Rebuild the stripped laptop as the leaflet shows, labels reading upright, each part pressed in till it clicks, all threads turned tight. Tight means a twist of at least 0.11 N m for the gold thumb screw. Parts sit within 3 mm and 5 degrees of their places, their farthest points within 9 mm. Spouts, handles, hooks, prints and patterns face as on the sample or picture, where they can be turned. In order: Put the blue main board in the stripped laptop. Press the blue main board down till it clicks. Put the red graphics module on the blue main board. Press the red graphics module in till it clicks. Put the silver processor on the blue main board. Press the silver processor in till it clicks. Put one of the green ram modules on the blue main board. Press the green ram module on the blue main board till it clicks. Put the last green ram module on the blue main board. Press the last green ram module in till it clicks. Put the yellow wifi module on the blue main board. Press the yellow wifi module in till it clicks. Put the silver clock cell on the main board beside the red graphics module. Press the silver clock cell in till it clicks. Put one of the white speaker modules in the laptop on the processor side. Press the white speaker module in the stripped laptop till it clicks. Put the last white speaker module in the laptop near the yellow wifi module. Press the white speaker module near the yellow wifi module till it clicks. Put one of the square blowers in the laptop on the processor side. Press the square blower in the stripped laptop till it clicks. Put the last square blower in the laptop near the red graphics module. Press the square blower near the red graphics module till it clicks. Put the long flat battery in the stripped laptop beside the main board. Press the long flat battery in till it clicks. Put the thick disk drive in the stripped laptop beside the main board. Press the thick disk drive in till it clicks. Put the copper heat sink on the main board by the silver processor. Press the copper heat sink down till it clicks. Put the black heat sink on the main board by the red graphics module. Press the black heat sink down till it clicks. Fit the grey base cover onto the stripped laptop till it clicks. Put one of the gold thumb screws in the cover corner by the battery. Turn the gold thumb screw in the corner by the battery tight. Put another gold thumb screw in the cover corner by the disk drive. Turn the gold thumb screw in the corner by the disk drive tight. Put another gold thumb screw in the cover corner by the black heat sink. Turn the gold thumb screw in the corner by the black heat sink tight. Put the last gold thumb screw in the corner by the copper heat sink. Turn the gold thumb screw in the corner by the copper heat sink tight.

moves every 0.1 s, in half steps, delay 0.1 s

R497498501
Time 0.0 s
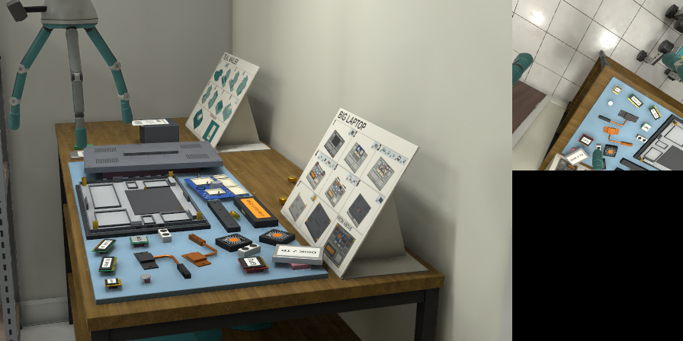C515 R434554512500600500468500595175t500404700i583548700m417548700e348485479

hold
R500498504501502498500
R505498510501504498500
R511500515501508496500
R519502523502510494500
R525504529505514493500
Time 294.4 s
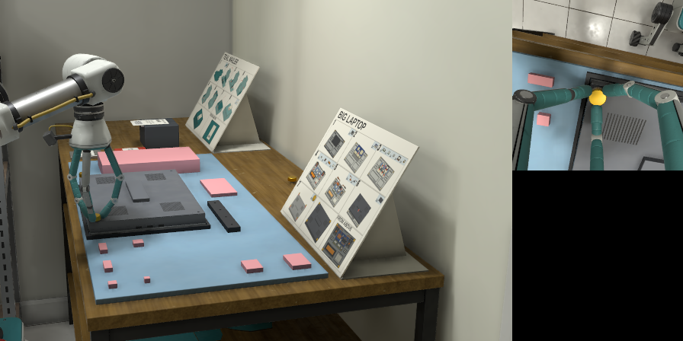C515 R417621608500600500512500599018t500485699i513506699m485507699e358572547

R499496504500558500500
hold
Ri491497496m507496497
hold
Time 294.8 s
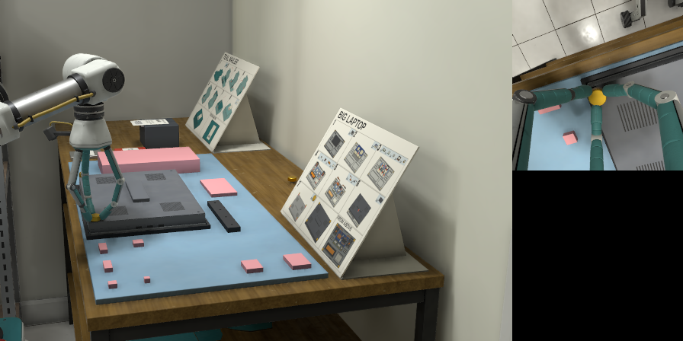C515 R417621608500600500553500585018t500485699i513507699m485507699e358572547

hold
R499496504501498498500t500506498i493498498m505497498
R499494504501494498500t500502500i498500500m501499500
R499494504500480500500t500499500i500501500m499500500
R499492504500460500500t500499500i501501500m499501500
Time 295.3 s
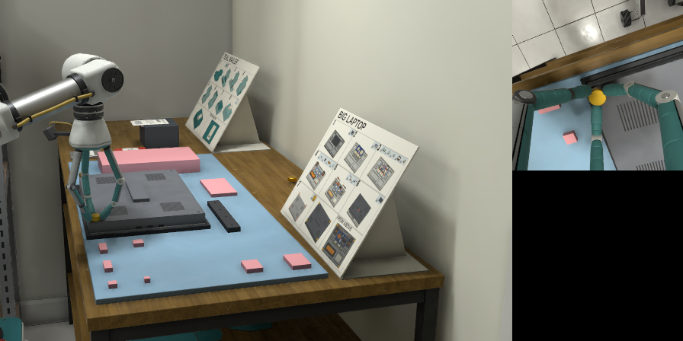C515 R417621608500600500552500586020t500485700i514507699m484507699e358572547

R499494502500424500500t500498500i502501500m498501500
R497494501500394500500t500498499i502501500m498502500e494506498
R497496501500376500500i502501500m499501500
R497498501500370500500t500498500m501500500
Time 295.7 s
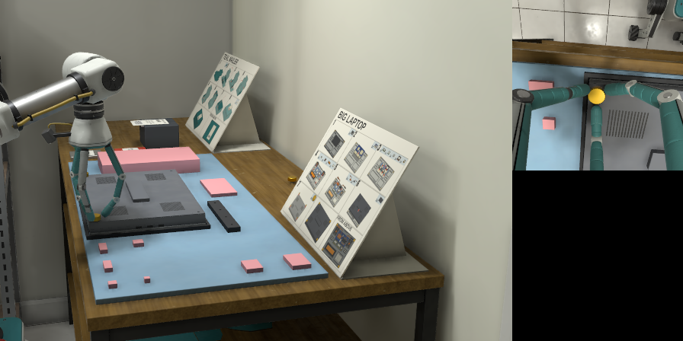C515 R417620609500600500505500600025t500482699i515508699m482509699e358572547

R497498501500368500500i502501500m501500500e499506502
R497498501500366500500i501501500m500501500
R499496502500366500500t500499500i501501501m499501501
R499496504500366500500e497506497
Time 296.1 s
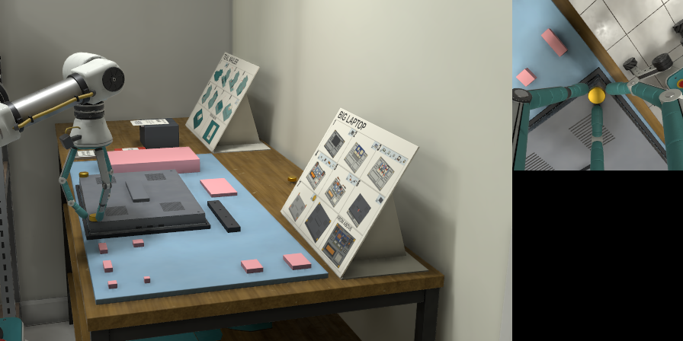C515 R417620609500600500423500563027t500480700i517509699m483509699e358573547

R497496503500366500500
R497498501500366500500i500501500
R497498501500368500500e496506499
R497498501500368500500
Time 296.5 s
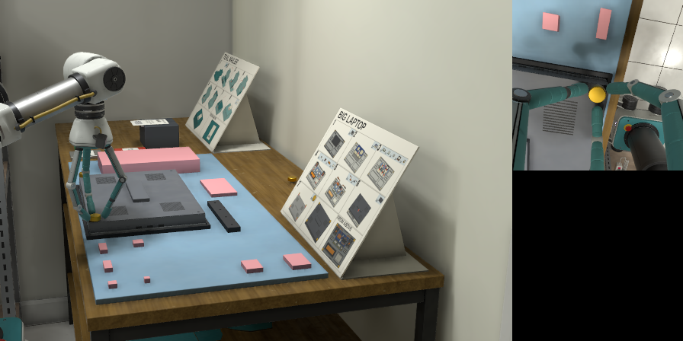C515 R417620609499600500400499495029t500479700i517510700m482510700e359574547

R497498501501368498500
R497498501500366500500e496506499
R497496501500366500500
R499496502500366500500
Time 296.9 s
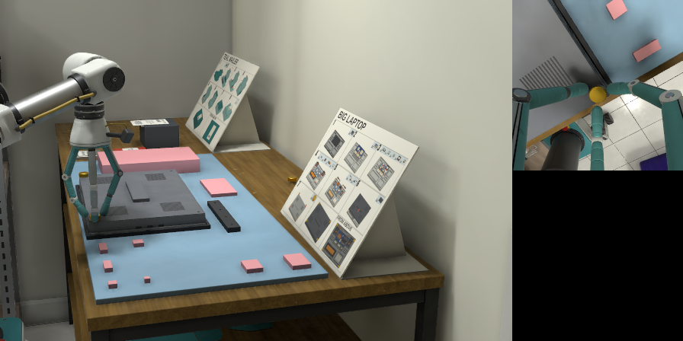C515 R417620609500600500436500423029t500479700i518510700m482510700e359574547

R499498502500368500500e496506499
R497498503500368500500
R497498503500368500500
R497496501500366500500e494506498
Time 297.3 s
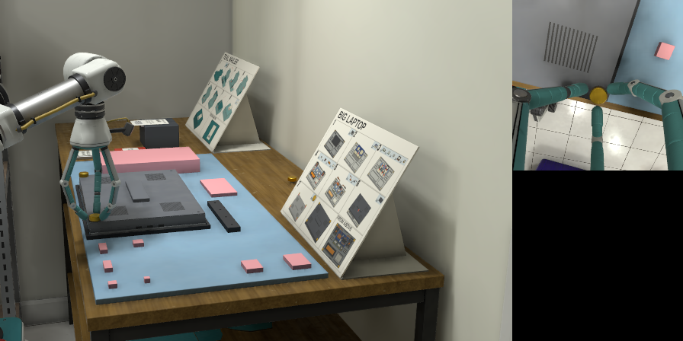C515 R417620609500600500514500401029t500479700i518510700m482510700e360575547

R497496501500366500500
R497496501500366500500
R497498501500368500500e497506501
R497498501500368500500
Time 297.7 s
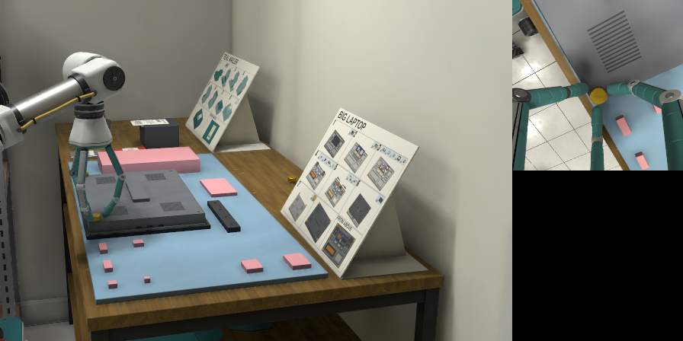C515 R417620609500600499583500444029t500479700i518510700m482510700e360575547

R497500501500368500500
R499500502500370500500t500503500i497498500m503499500
R499500504500382500500t500505500i495497500m505498500e496506499
R497498501500402500500t500505500m505498500
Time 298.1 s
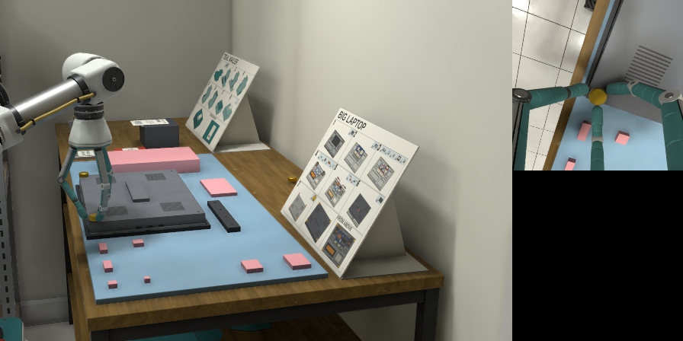C515 R417620609500600500597500522025t500481700i516510700m483509700e359576547

R497498501500438500500t500505500i495497500m505497500
Rt500501500i495497500m500501500
Rt500504499i495496498m506498498
Rt500508497i490493495m512495495
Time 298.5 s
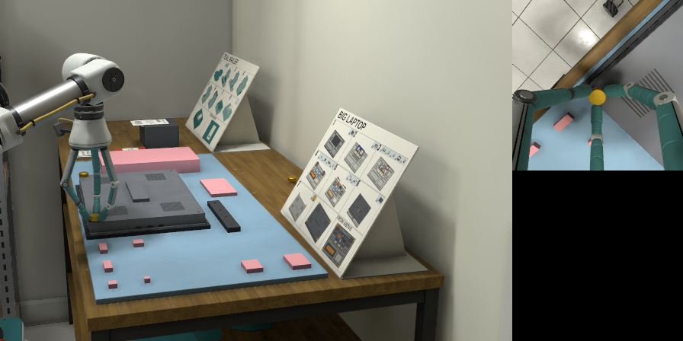C515 R417620609500600500583500555020t500484700i512508701m484508700e359576547

Rt500506498i494495497m510496497
Rt500505498m509497497
hold
R497498501500504500500
R497496501500530500500
R497496503500562500500i493495497
R497496503500598500500e496504499
